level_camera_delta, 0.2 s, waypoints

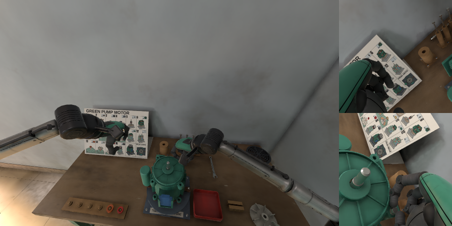R 54 482 337, 0 100 0, -62 0 78, 0, tips 9 41 105, 26 55 108, 6 44 71, -10 41 63, -21 40 57. L -186 374 325, 1 100 1, -26 1 -97, 21, tips 17 -22 106, 17 -72 107, 7 -43 74, -10 -40 66, -21 -39 60. Base. Camera 692, 0 57 82, 100 0 0

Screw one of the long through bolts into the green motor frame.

R500501499500500500501t508506497i496492496m500500500l501500499 L500500500500500500501t500500500i500500500m500499499r500500499l501500499 B500500500
